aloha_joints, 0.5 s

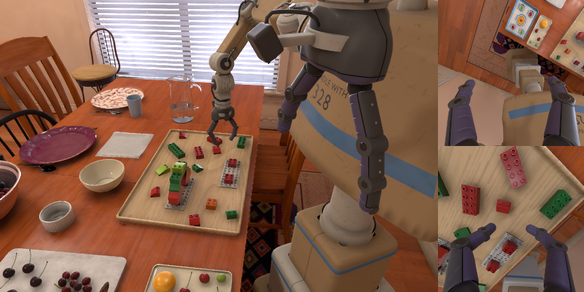R joints 61 99 -113 107 -39 -10 -90, 125 -559 80, 0 -1 -100, -100 -5 0, 53, tips 0 -35 146, 0 35 147. L joints 167 15 -127 113 -47 62 -82, 279 162 513, 0 0 -100, 0 -100 0, 126, tips 0 75 146, 0 -74 147. Torso joints 575. Base. Camera 468 371 695, -28 -79 -55, -94 34 -1
[2.917, 0.265, -2.222, 1.980, -0.819, 1.091, -1.430, 1.00, 0.000, 0.075, 0.146, 0.000, -0.074, 0.147, 1.071, 1.722, -1.969, 1.875, -0.681, -0.172, -1.567, 0.42, 0.000, -0.035, 0.146, 0.000, 0.035, 0.147, 0.575, 0.000, 0.000, 0.000]

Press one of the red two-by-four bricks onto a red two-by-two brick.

[2.918, 0.267, -2.223, 1.982, -0.820, 1.090, -1.431, 1.00, 0.000, 0.075, 0.146, 0.000, -0.074, 0.147, 0.967, 1.605, -1.974, 1.392, -0.559, 0.167, -2.179, 0.42, 0.000, -0.035, 0.146, 0.000, 0.035, 0.147, 0.575, 0.000, 0.000, 0.000]
